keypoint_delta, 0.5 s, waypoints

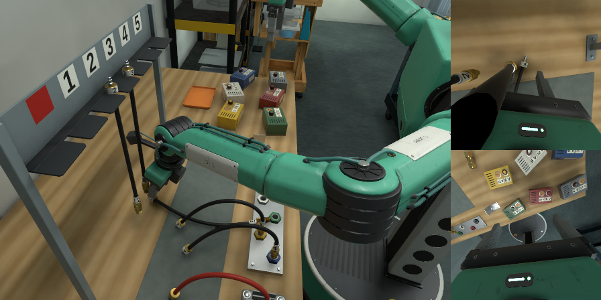R 173 335 1000, 0 100 0, 35 0 94, 110. L -153 590 542, -30 94 15, 43 -1 90, 45. Camera 1450, 2 64 76, 100 -4 0

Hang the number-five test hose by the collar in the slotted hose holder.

R500500500499500501499500501 L479545501503498507490497514
